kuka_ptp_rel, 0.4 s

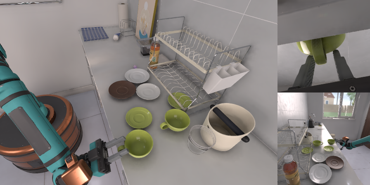R joints 21 26 105 127 85 -138, 918 -139 916, 71 58 40, -63 77 2, 37. Camera 1044 -343 1388, -25 69 -68, 93 37 2

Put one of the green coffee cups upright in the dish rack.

PTP_REL {A1 0.89, A2 -1.68, A3 -0.03, A4 -4.73, A5 -4.30, A6 2.28}
